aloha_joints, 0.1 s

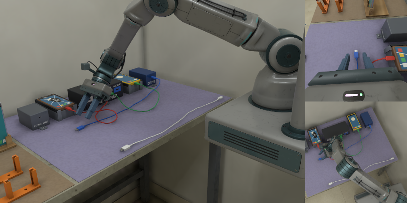R joints -41 60 -30 87 88 62 50, 586 360 53, -4 67 -74, 100 7 0, 40. Torso joints 545. Camera -340 937 537, 65 -65 -38, -71 -70 -2
[-0.716, 1.052, -0.525, 1.526, 1.533, 1.090, 0.864, 0.36, 0.545]

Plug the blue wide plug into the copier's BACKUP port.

[-0.718, 1.066, -0.518, 1.515, 1.540, 1.082, 0.866, 0.24, 0.545]
